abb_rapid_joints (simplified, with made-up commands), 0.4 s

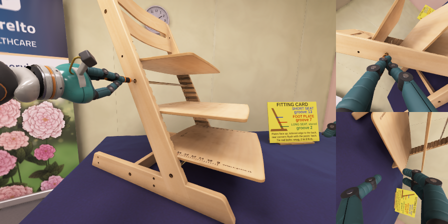R joints 33 104 -52 120 -1 -12 96, 491 -390 239, 83 25 -49, 47 15 87, 46, tips 0 -32 145, 12 31 147, -12 31 146. L joints 35 39 -16 117 22 -35 61, 593 141 379, 89 -46 2, -25 -51 -83, 0, tips 0 -8 148, 12 -10 155, -12 -34 158. Torso joints 484. Base. Head 0 9. Camera 199 0 361, 99 0 -15, 0 -100 0
T_ROB_R: MoveAbsJ [32.7,103.8,-51.6,120.3,-0.9,-12.2,96.3], v10, fine, tool0;
T_ROB_R: g_MoveTo 46.0;
T_ROB_R: Set_thumb [0.0,-32.1,145.2];
T_ROB_R: Set_index [11.5,31.0,146.6];
T_ROB_R: Set_middle [-11.5,31.1,146.4];
T_ROB_L: MoveAbsJ [35.0,39.2,-16.1,116.6,22.3,-35.3,60.9], v10, fine, tool0;
T_ROB_L: g_MoveTo 0.0;
T_ROB_L: Set_thumb [0.0,-8.3,148.5];
T_ROB_L: Set_index [11.5,-9.5,155.3];
T_ROB_L: Set_middle [-11.5,-34.2,157.6];
Set_torso [484.0];
Set_base [0.0,0.0,0.0];
Set_head [-0.1,8.6];

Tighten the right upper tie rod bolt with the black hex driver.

T_ROB_R: MoveAbsJ [33.3,103.5,-52.2,120.0,-0.1,-12.1,95.4], v10, fine, tool0;
T_ROB_R: Set_thumb [0.0,-32.2,145.2];
T_ROB_R: Set_index [11.5,30.9,146.7];
T_ROB_R: Set_middle [-11.5,31.3,146.7];
T_ROB_L: MoveAbsJ [36.1,41.4,-17.9,114.9,21.4,-32.9,57.5], v30, fine, tool0;
T_ROB_L: Set_thumb [0.0,-46.3,115.4];
T_ROB_L: Set_index [11.5,3.0,151.8];
T_ROB_L: Set_middle [-11.5,26.8,138.6];
Set_base [0.1,0.1,0.0];
